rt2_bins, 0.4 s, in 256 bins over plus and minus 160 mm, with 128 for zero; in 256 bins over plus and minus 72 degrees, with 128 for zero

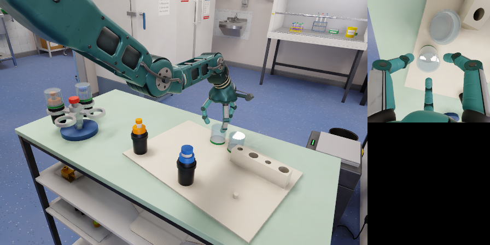R 660 -131 88, -1 0 -100, -91 42 0, 72, tips 0 -44 152, 38 22 152, -38 22 152. Base. Camera -122 -372 528, 78 39 -48, 46 -89 3

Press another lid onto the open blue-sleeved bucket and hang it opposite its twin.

0 128 128 106 128 127 128 134 128 129 128 127 127 128 128 128 128 128 128 128
